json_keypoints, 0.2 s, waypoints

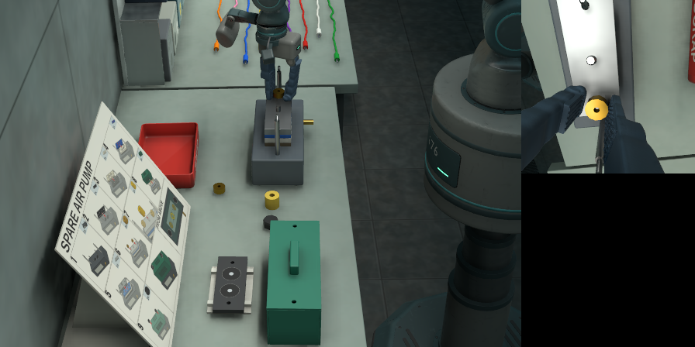R 472 -217 130, 0 0 -100, 75 -67 0, 28. Camera 965 1348 1146, -22 -77 -60, -95 30 -2
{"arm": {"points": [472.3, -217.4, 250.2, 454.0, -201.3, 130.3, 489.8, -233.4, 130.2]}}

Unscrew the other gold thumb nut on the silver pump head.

{"arm": {"points": [470.7, -217.1, 250.9, 463.4, -210.5, 130.9, 478.3, -223.8, 130.9]}}
